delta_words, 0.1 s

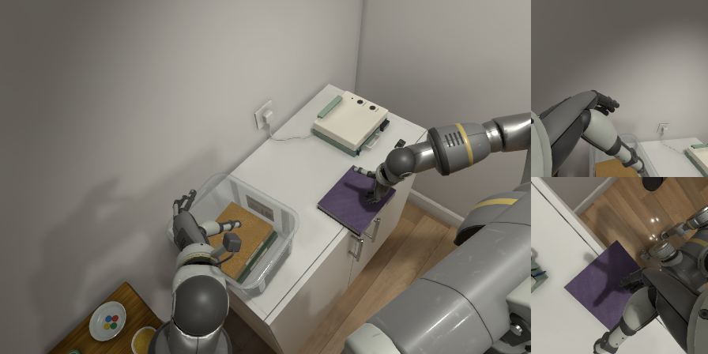R 175 899 591, -66 56 51, 44 83 -34, 81, tips 12 -15 101, 18 85 105, 4 87 105, -10 87 102, -24 84 88. L -164 533 315, 31 60 73, 82 22 -53, 81, tips 13 10 103, 18 -89 104, 3 -89 105, -11 -90 102, -24 -88 86. Camera 1798, -11 81 58, 99 13 0

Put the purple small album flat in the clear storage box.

R right 38 down 6 near 32 tipaway 1 ccw 2 tipleft 1 close 6t500507503i500494500m500493500r500492500l500496502 L right 0
